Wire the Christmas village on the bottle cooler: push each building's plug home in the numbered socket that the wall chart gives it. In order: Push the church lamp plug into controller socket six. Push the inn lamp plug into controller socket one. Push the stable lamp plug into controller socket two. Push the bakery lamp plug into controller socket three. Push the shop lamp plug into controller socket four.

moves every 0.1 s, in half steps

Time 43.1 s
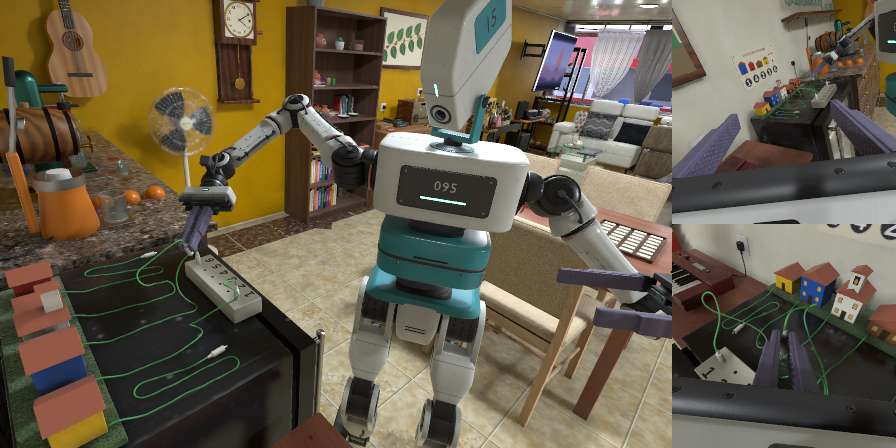C525 R421607440491546412402512516011e473544549 L592571364403507521522515596128e673611409

R574516487470484512500e537592540
R568524489470486512500e536604532
R562532489471484514500e530602519 Le500498500
R554540490473484513500e515584506
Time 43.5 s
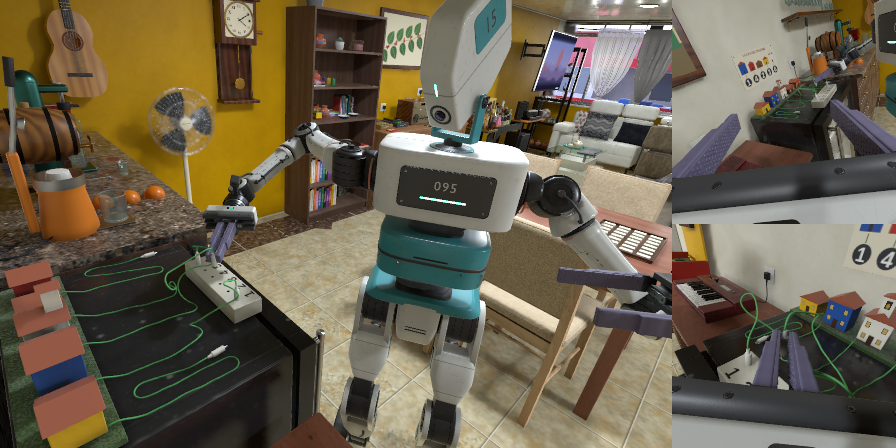C525 R436612437498523403400504503011e481566556 L592571364403507521522515596128e673611409

R540548493480490509500e498556494
R528550495489494504500e489532491
R516542497e485512493
R506530500501498502500e487504494
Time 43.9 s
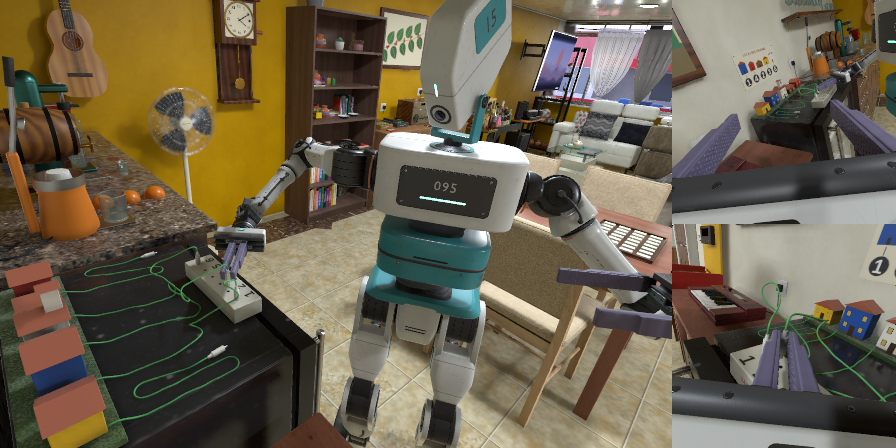C525 R443622436502512401400500498011e480575555 L592572364402507521522515596128e673611409

R503516501
hold
hold
hold
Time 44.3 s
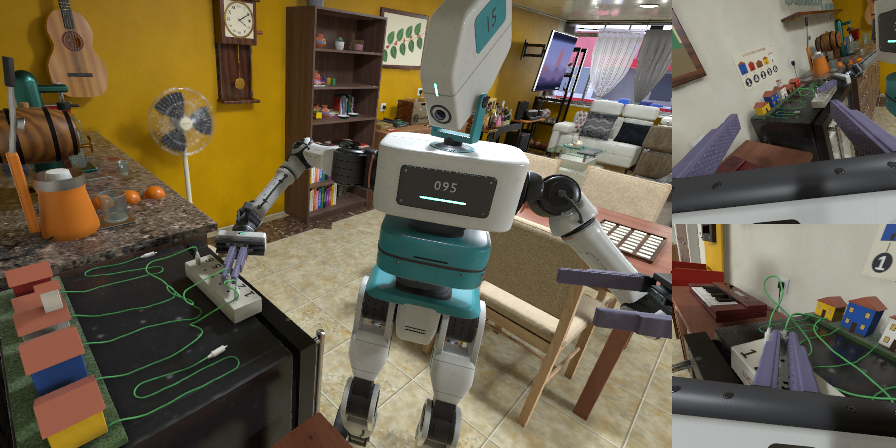C525 R443624436503513401400499497011e479576554 L592571364402507521522515596128e673611409

hold
R496500501
R494502502e490492497
R494504502e489488498
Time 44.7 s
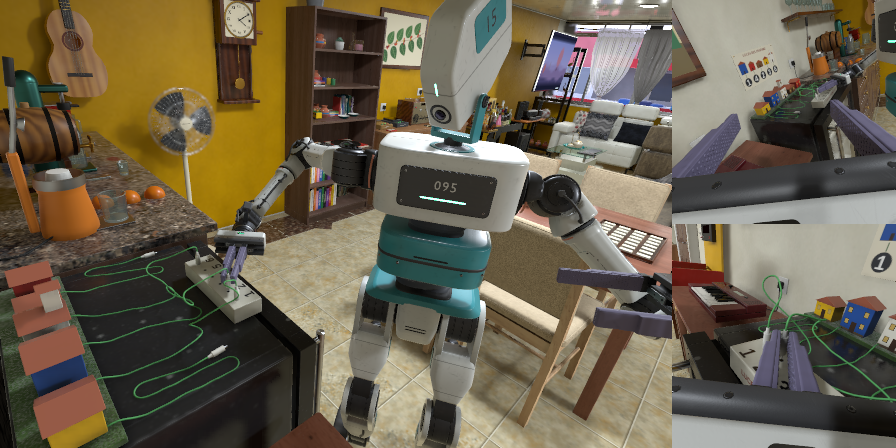C525 R442624436503513401400499497011e478575554 L592571364402507521522515596128e673611409

R498506501e490492497
R500506500
R500506500
R498510501
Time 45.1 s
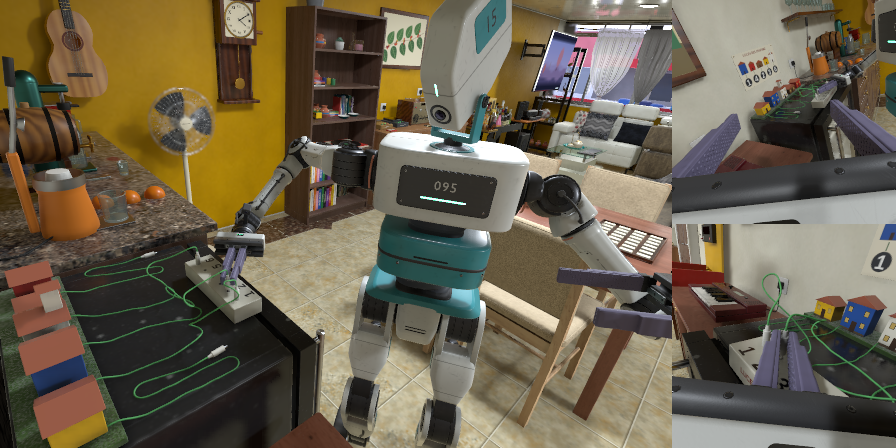C525 R442625436503512401400499497011e477575553 L592571364402507521522515596128e673611409

R500514500
R498518501
R498522501
R498522501
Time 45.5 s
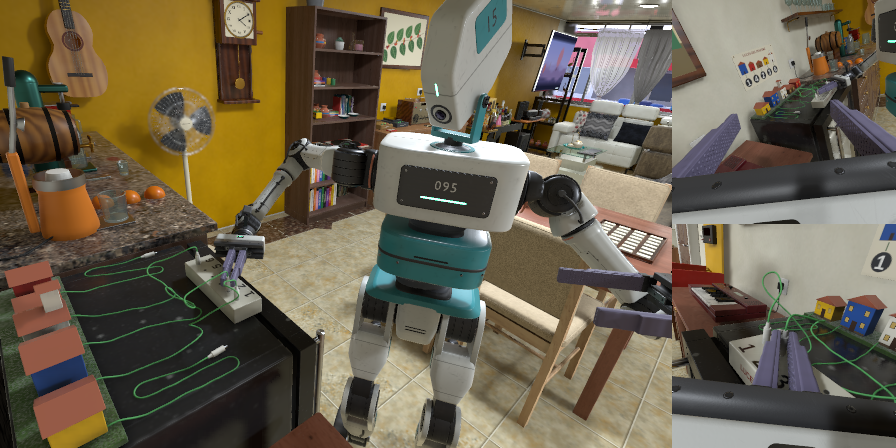C525 R442627436503511401400499497011e477577553 L592571364402507521522515596128e673611409

R498524501
hold
hold
R498510501
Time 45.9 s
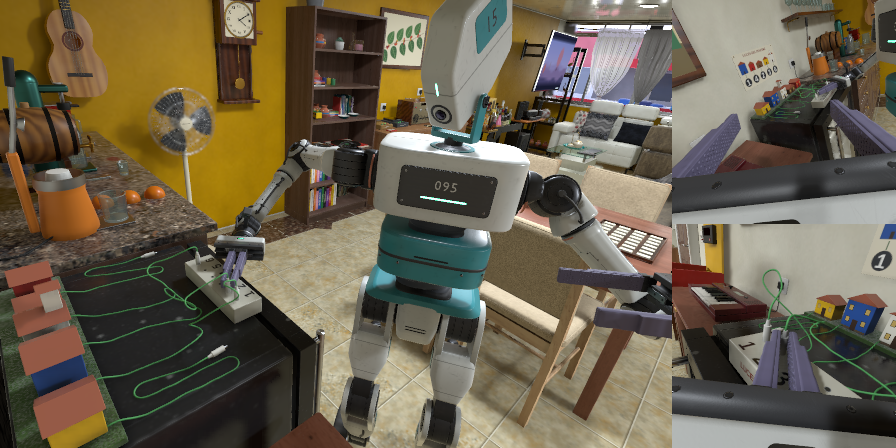C525 R442628436503511401400499497011e477577553 L592571364402507521522515596128e673611409

R498504501
hold
hold
hold
R500500500500500500500
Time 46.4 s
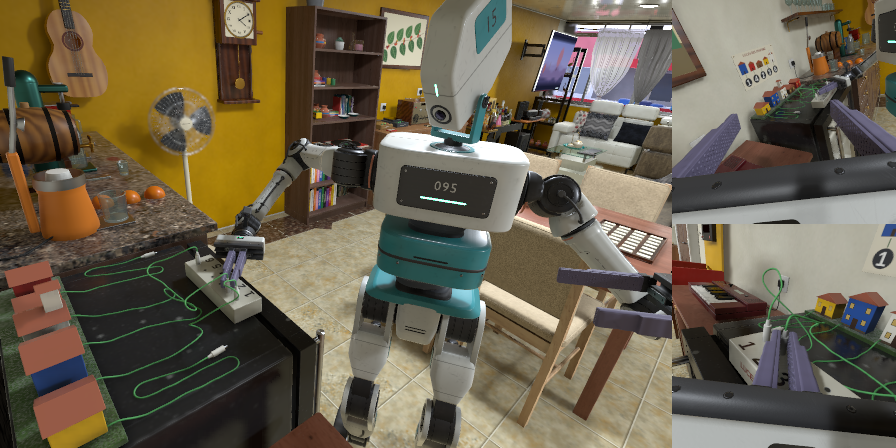C525 R442628436503512401400499497011e476576553 L592571364402507521522515596128e673611409

hold
hold
hold
R500500500500500500510
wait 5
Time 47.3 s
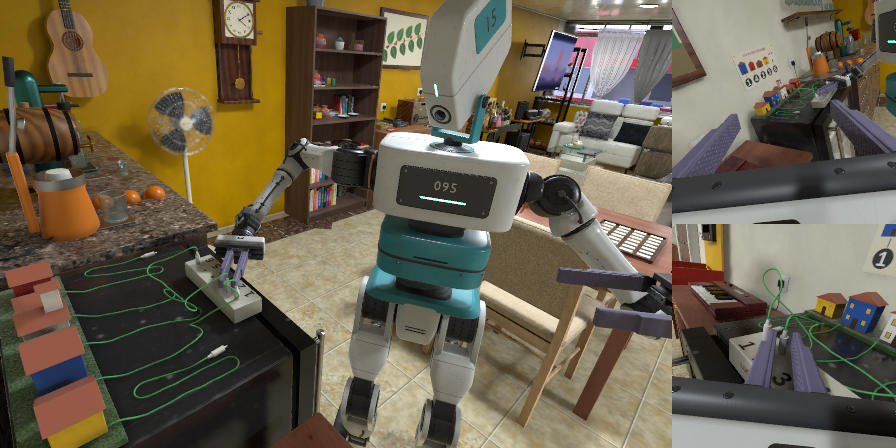C525 R442628436503512401400499497021e477576553 L592571364402507521522515596128e673611409

R499494509509500497500
R497482516519500494500
R497466516527498493500
R495452510533498491500
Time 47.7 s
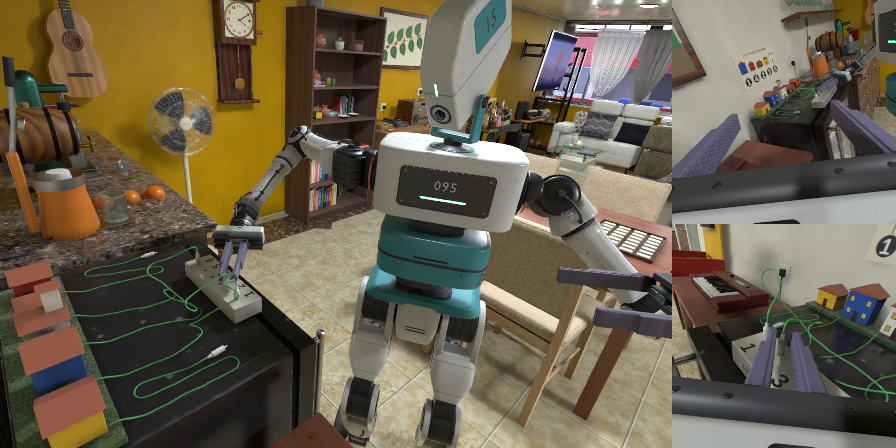C525 R441623439504525403400503497021e475563553 L592571364402507521522515596128e673611409

R493442498535498490500
R491434486535500490500
R489432474533502493500
R490432465534504495500
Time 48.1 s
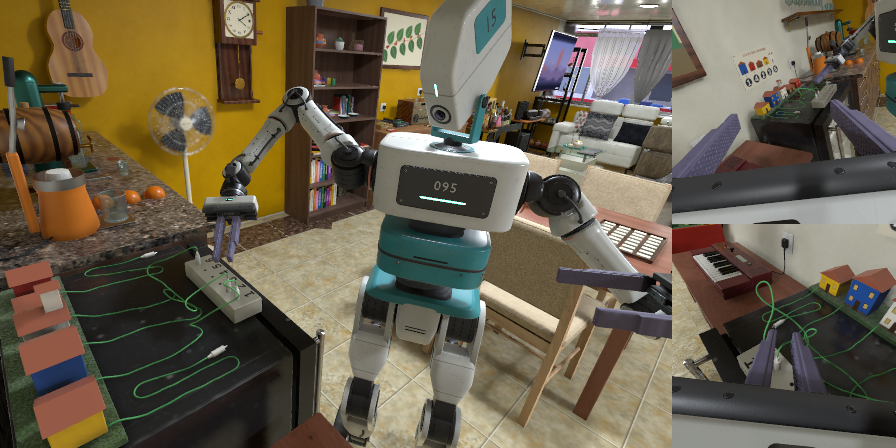C525 R439609437507550414401511499021e472533544 L592571364402507521522515596128e673611409

R490434457534508495500
R491440448532510495500
R491450444530510496500e511414408
R493458443528512497500e502452432
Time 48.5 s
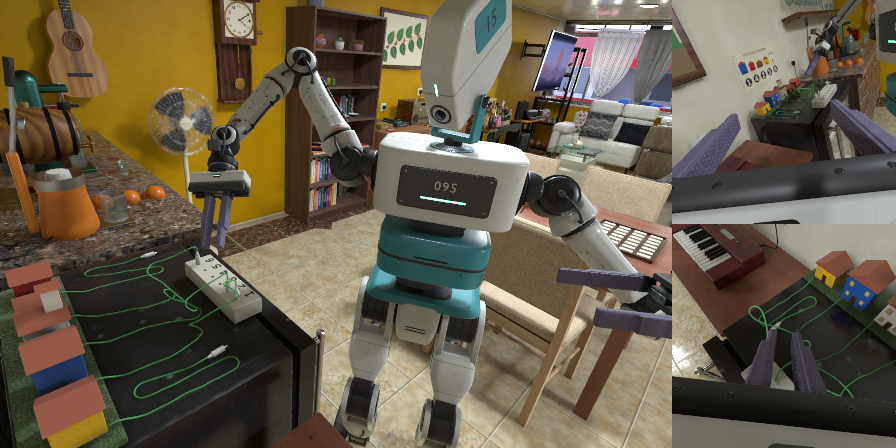C525 R437597426504571430401513508021e474508522 L592572364402507521522515596128e673611409

R495466442526516495500e492472446
R494472439526518495500e482476436
R495482436528520495500e480480422
R498492437528522495500e480484416
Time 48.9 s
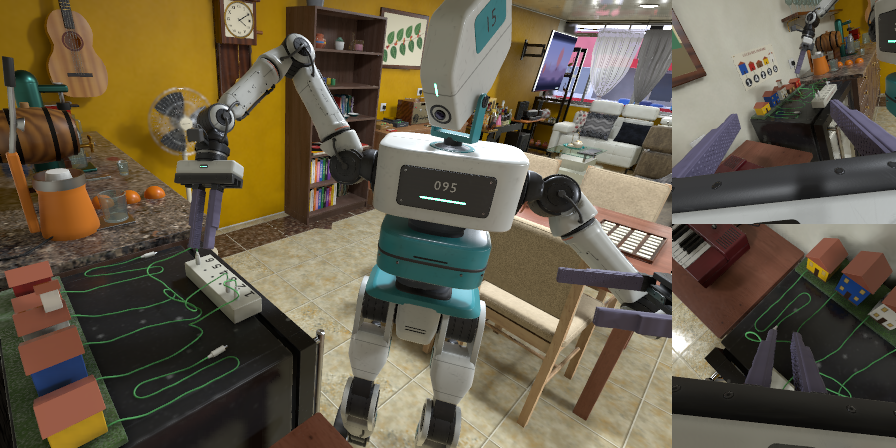C525 R437591413498585448404513524021e472502507 L592571364402507521522515596128e673611409

R499502441528522495500e478490412
R500512445528522495500e475498409
R503522448526524495500e475508409
R505530454525526493500e478514410
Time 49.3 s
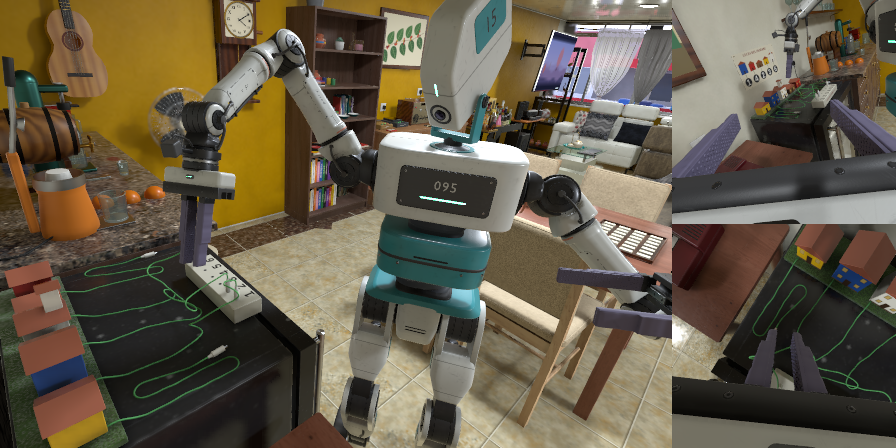C525 R437593400494595469410509542021e467501486 L592571364402507521522515596128e673611409

R505540460525526493500e478522410
R507550464523526494500e477532413
R509560470523524492500e478538417
R509566478523524492500e479546420
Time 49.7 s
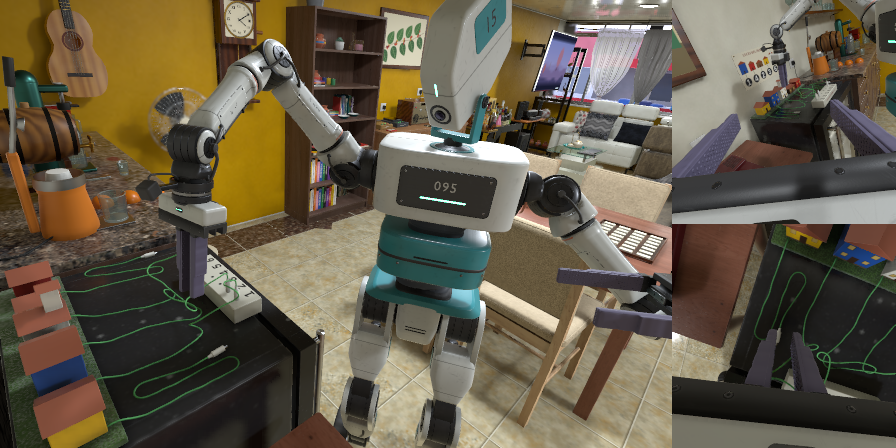C525 R439604392496599489420503560021e462508466 L592571364402507521522515596128e673611409

R510570486517518494500e474548443
R510572492507508496500e468546473
R508558497e468536494
R505540502498500501500e474528505
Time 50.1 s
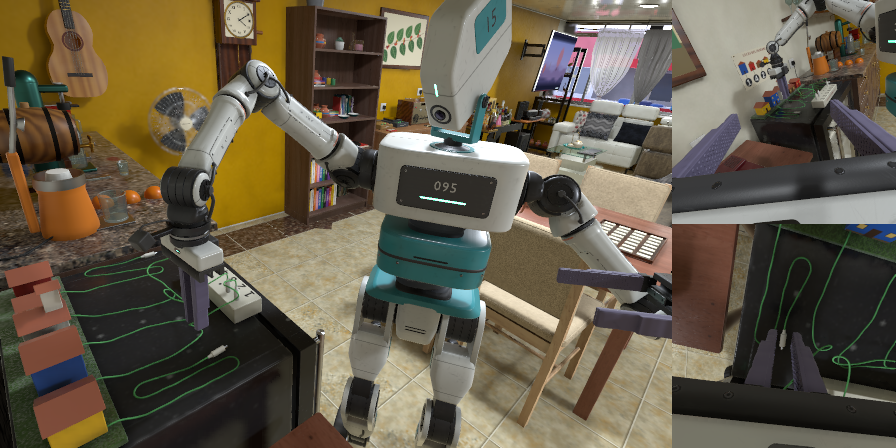C525 R441619390498600498425500567021e456518457 L592571364402507521522515596128e673611409

R503522501e486516507
Re493508504
hold
hold
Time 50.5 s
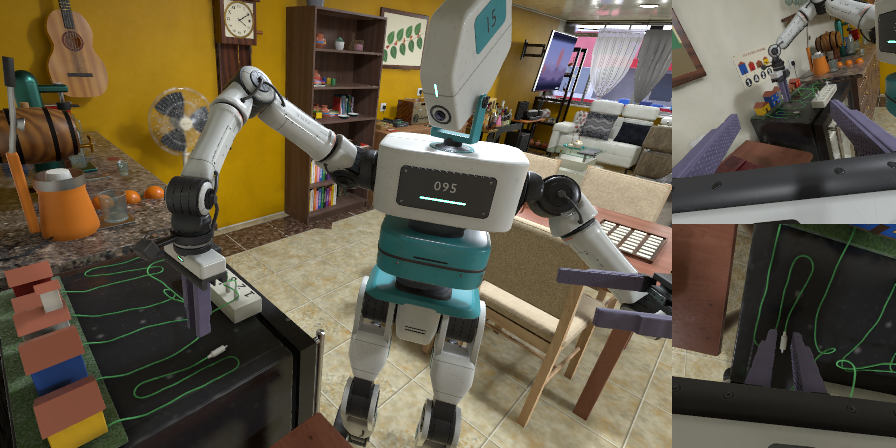C525 R441622390498600497425500567021e454520458 L592571364402507521522515596128e673611409

R501516504503500497500e489514499
R505534509506500494500e478532497
R507548514509498490500e473546495
R510554516511498490500e477548489
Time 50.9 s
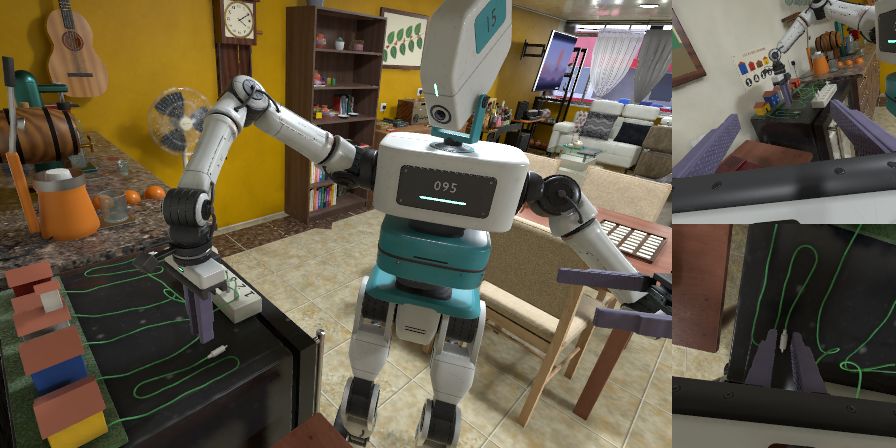C525 R442628392502600502425500566021e450526457 L592572364402507521522515596128e673611409

R513558519513498489500e485542480
R515556520513498489500
R512548517508498493500
R510536511
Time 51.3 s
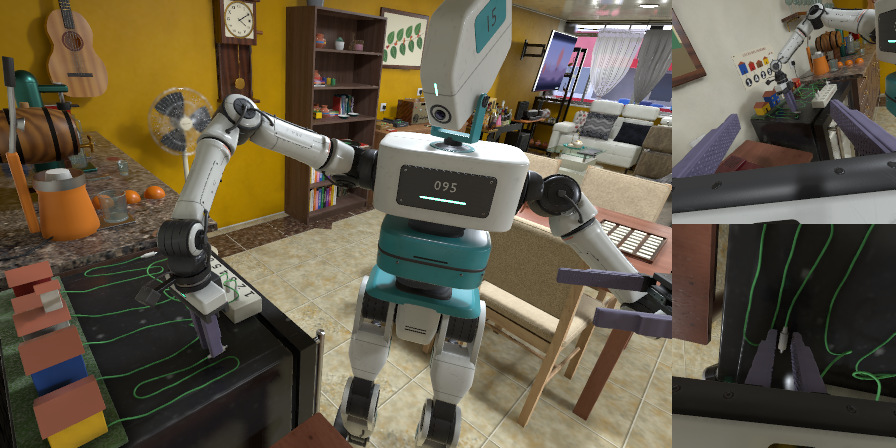C525 R445640396509599511424500565021e448534452 L592571364402507521522515596128e673611409

R507522508
R504514505
R503508501
R501506502
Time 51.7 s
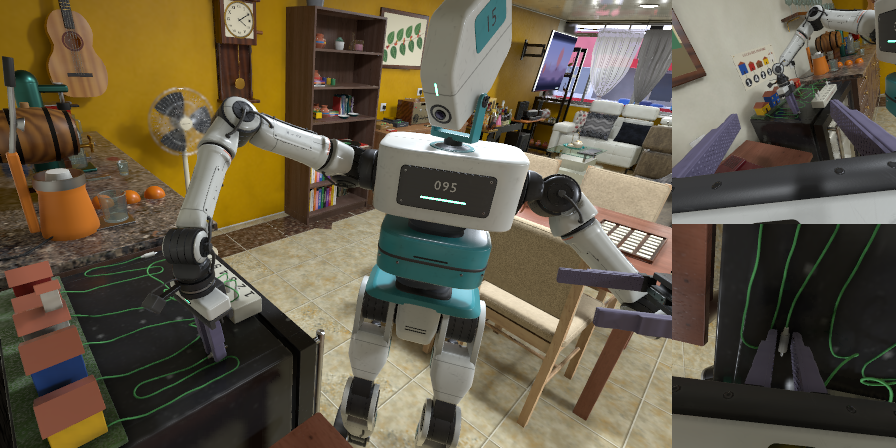C525 R446643397509599510424500565021e447535452 L592571364402507521522515596128e673611409

R501506502500500500479
hold
hold
hold
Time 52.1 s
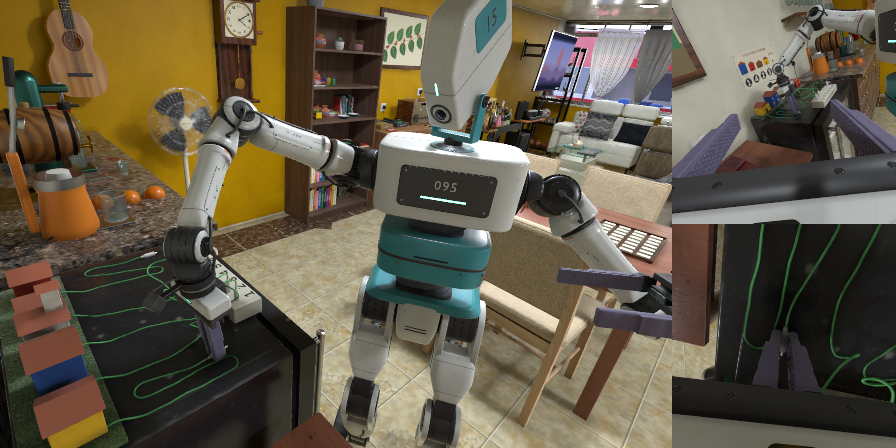C525 R446643397509599510424500565011e447535453 L592571364402507521522515596128e673611409

R499506503
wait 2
R496492501496494501500
R496478501491488503500
R494460500481484506500
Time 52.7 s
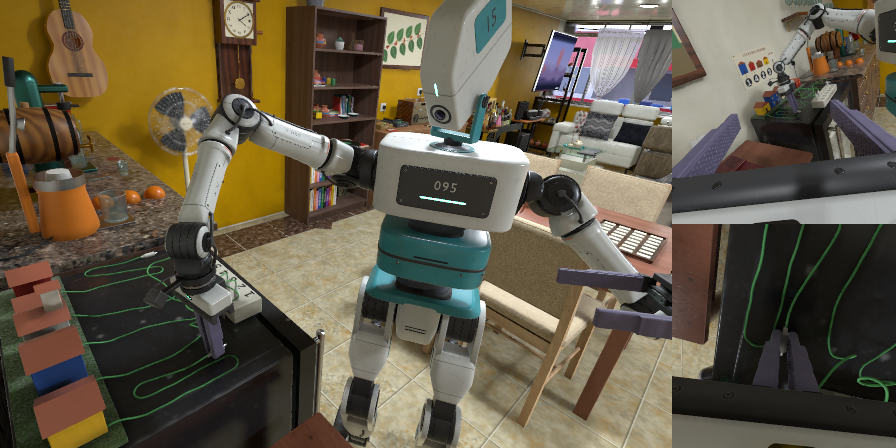C525 R445641397508600506421502562011e447533456 L592572364402507521522515596128e673611409

R492446503475480508500
R492444507475478507500
R491448511475478507500
R493450515473480507500
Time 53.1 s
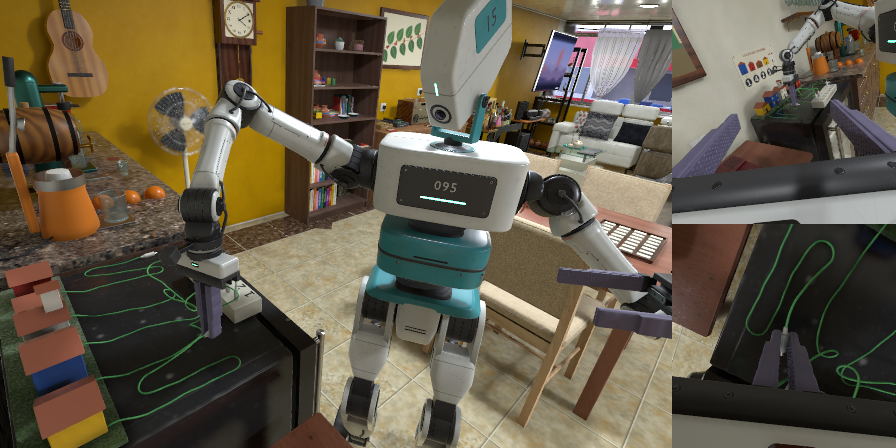C525 R443630399502599487412508547011e444528474 L592571364402507521522515596128e673611409

R492452520473480507500
R493458522477480506500
R493464523478482503500
R496468525478484503500e507522588
